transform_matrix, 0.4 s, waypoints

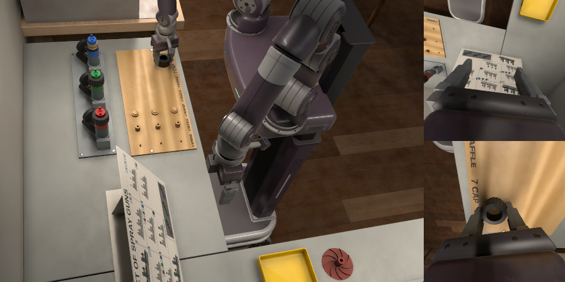R 281 -369 22, 0 0 -100, 97 25 0, 50. L 283 364 358, 0 1 -100, 0 100 1, 94. Base. Camera 563 840 1315, -25 -51 -82, -96 22 15
right matrix: -0.255 0.967 0.001 0.281 0.967 0.255 0.001 -0.369 0.000 0.001 -1.000 0.022; gripper: 0.050
left matrix: -1.000 0.000 -0.001 0.283 0.000 1.000 0.006 0.364 0.001 0.006 -1.000 0.358; gripper: 0.094
base: 0.000 0.000 0.000

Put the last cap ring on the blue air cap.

right matrix: -0.630 0.777 0.007 0.318 0.777 0.630 -0.002 -0.366 -0.006 0.004 -1.000 0.127; gripper: 0.044
left matrix: -1.000 0.000 -0.001 0.283 0.000 1.000 0.004 0.364 0.001 0.004 -1.000 0.358
